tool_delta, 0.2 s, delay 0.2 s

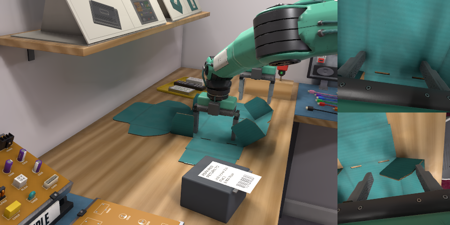R 314 382 1168, 1 100 0, 93 -1 -37, 85. L 164 453 1023, 2 100 6, 93 0 -36, 109. Base. Camera 468, 2 36 93, 100 -5 0

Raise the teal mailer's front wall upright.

R495459493501498500499 L499502517500501500501 B500500500
